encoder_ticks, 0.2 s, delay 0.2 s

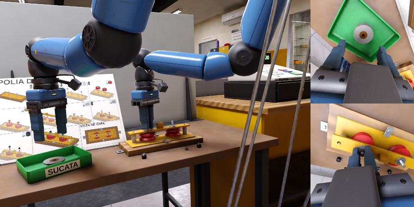R joints -18 13 88 0 -101 11, 490 -84 79, -1 0 -100, 11 -99 0, 13. L joints -1 24 76 0 -100 23, 578 206 104, 0 0 -100, 37 -93 0, 70. Torso joints 764. Base. Camera -64 460 245, 68 -72 -12, -73 -68 -5
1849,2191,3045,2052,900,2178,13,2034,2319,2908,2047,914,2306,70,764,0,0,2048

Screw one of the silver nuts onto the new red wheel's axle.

1848,2196,3040,2043,909,2786,0,2034,2322,2902,2047,916,2306,70,764,0,0,2048
